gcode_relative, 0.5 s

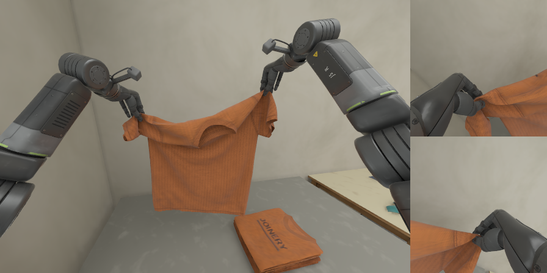R 638 -296 759, 50 0 -87, 87 0 50, 0, tips 15 40 125, 22 52 126, 3 46 125, -13 46 122, -28 49 109. L 638 193 664, 41 -18 -90, -91 0 -42, 0, tips 15 -38 125, 21 -52 126, 4 -51 126, -12 -47 122, -27 -49 109. Base. Head -5 15. Camera 87 -9 728, 96 -9 -26, -9 -100 0

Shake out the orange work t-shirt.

T1 G91 G1 X-26.0 Y-1.2 Z-14.9 A0.0 B-0.1 C-0.3 S0.2
T2 G91 G1 X-25.5 Y0.0 Z-16.4
